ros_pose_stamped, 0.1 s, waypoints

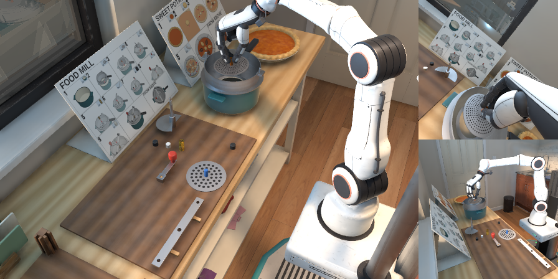R 578 -256 195, 0 1 -100, 100 6 0, 0, tips 22 57 176, 34 77 178, 8 76 177, -14 61 80, -31 59 72. Camera 67 851 999, 34 -63 -70, -88 -47 -1
pose: {position: {x: 0.5782, y: -0.2561, z: 0.1946}, orientation: {x: -0.686, y: -0.728, z: -0.002, w: 0.004}}
gripper: {position: 0.0000}
thumb: {thumb_x: 0.0218, thumb_y: 0.0575, thumb_z: 0.1755}
index: {index_x: 0.0338, index_y: 0.0768, index_z: 0.1782}
middle: {middle_x: 0.0082, middle_y: 0.0757, middle_z: 0.1769}
ring: {ring_x: -0.0141, ring_y: 0.0609, ring_z: 0.0797}
little: {little_x: -0.0309, little_y: 0.0591, little_z: 0.0721}

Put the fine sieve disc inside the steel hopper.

pose: {position: {x: 0.5787, y: -0.2633, z: 0.1659}, orientation: {x: -0.696, y: -0.718, z: -0.001, w: -0.002}}
thumb: {thumb_x: 0.0227, thumb_y: 0.0663, thumb_z: 0.1725}
index: {index_x: 0.0320, index_y: 0.0710, index_z: 0.1760}
middle: {middle_x: 0.0082, middle_y: 0.0723, middle_z: 0.1753}
ring: {ring_x: -0.0145, ring_y: 0.0605, ring_z: 0.0798}
little: {little_x: -0.0302, little_y: 0.0586, little_z: 0.0725}
